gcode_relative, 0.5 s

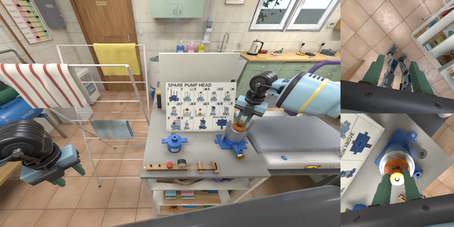R 463 -423 166, 0 0 -100, -73 -69 0, 24. L 319 297 141, 1 -1 -100, 48 -88 1, 48. Base. Head -8 40. Camera 104 -12 567, 76 -11 -64, -15 -99 0

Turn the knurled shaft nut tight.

T1 G91 G1 X-0.1 Y0.1 Z-0.3 A0.1 B-0.1 C-31.2 S18.0
